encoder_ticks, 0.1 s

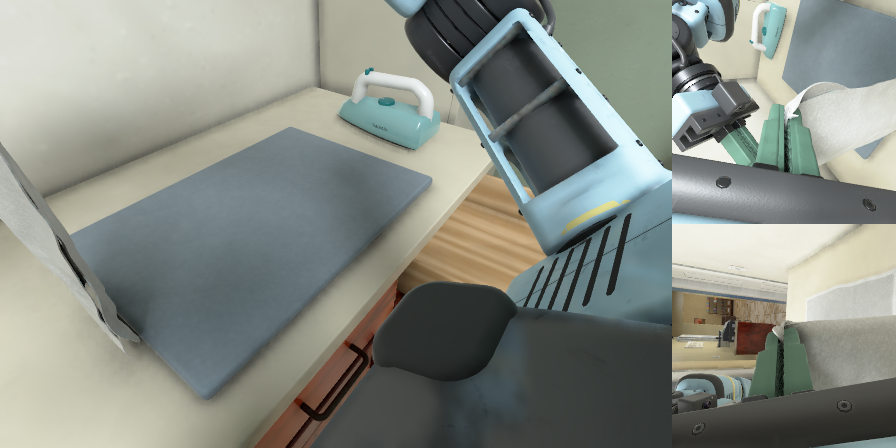R joints -38 138 107 85 -58 55 49, 580 -102 1333, 42 84 -35, 27 -48 -84, 3. L joints 139 14 -55 80 -72 73 -96, 473 -79 1342, 15 -83 -54, 0 55 -84, 3. Torso joints 386. Head -52 40. Camera 174 -67 1299, 47 -61 -64, -79 -61 0
1612,3619,3264,3010,1389,2671,2610,3,3628,2211,1417,2963,1231,2884,953,3,386,1453,2500

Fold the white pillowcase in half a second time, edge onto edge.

1604,3608,3254,3030,1387,2659,2609,5,3610,2221,1414,2991,1223,2868,963,6,386,1453,2500
